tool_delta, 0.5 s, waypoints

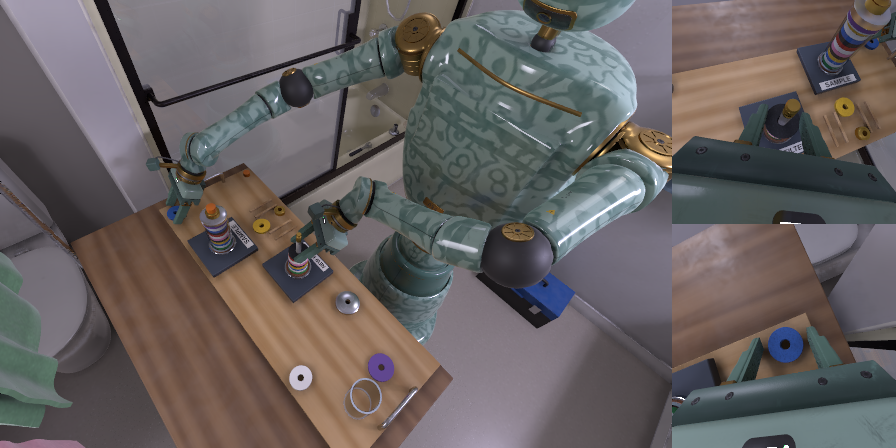R -366 729 550, -45 85 -28, -52 0 85, 62. L -18 638 395, -65 74 -17, -22 3 98, 44. Base. Camera 1597, 9 80 59, 99 -11 0

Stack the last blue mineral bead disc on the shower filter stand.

R500501500500500500476 L501500500500500500518 B500500500
